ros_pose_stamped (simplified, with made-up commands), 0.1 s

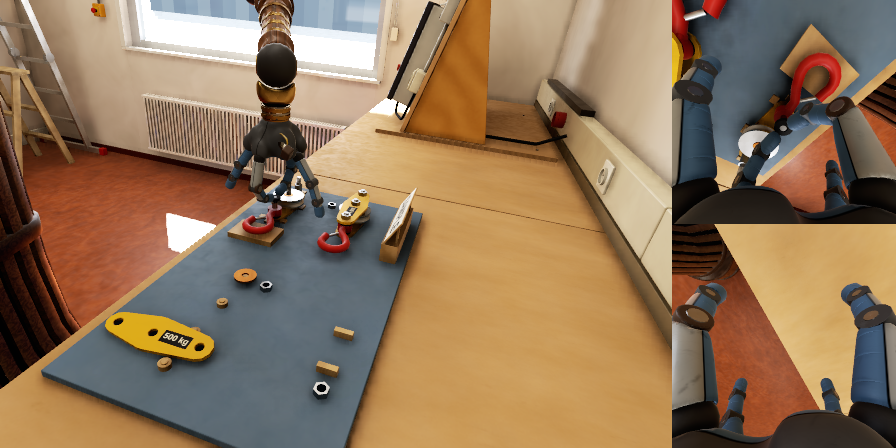R 353 -670 1252, 1 -1 -100, 17 -99 1, 195, tips 0 -110 179, 109 0 179, 0 109 179, -109 0 179. L 538 218 1025, 0 1 -100, -30 -95 -1, 20, tips 0 20 163, 115 0 177, 0 -20 163, -124 0 174. Base. Camera 771 -603 1416, -9 88 -47, 99 15 8
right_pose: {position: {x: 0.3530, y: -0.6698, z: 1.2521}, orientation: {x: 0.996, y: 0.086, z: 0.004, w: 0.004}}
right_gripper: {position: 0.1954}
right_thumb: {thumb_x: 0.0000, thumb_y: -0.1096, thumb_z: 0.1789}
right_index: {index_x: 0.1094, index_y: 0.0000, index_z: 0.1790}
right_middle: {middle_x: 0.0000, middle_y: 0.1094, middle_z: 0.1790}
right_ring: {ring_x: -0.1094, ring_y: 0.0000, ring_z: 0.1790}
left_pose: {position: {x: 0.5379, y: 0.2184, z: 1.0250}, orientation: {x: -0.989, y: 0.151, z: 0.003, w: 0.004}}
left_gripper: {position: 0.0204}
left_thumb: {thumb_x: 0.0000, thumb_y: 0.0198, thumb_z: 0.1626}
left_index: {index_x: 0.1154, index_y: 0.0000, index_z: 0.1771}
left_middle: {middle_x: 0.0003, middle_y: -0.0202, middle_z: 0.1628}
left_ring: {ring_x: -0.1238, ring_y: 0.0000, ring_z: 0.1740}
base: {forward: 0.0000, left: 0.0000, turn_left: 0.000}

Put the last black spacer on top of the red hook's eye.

right_pose: {position: {x: 0.3530, y: -0.6698, z: 1.2522}, orientation: {x: 0.996, y: 0.086, z: 0.004, w: 0.004}}
left_pose: {position: {x: 0.5376, y: 0.2182, z: 1.0144}, orientation: {x: -0.989, y: 0.151, z: 0.002, w: 0.004}}
left_gripper: {position: 0.0059}
left_thumb: {thumb_x: 0.0000, thumb_y: 0.0162, thumb_z: 0.1603}
left_index: {index_x: 0.1157, index_y: 0.0000, index_z: 0.1766}
left_middle: {middle_x: 0.0002, middle_y: -0.0143, middle_z: 0.1593}
left_ring: {ring_x: -0.1234, ring_y: 0.0000, ring_z: 0.1742}
base: {forward: -0.0001, left: 0.0000, turn_left: -0.001}
